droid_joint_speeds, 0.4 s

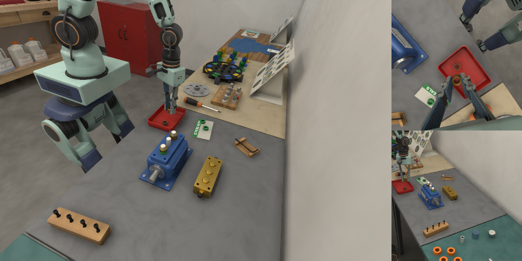R joints -18 19 -2 137 1 24 -53, 341 89 86, 0 -1 -100, -93 38 0, 23. Torso joints 390. Base. Camera 651 -516 541, -22 73 -64, 92 37 10

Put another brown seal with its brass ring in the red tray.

[-0.17, 0.16, 0.02, 0.03, 0.00, -0.19, 0.19, 0.87, 0.000, 0.000, 0.000, 0.000]
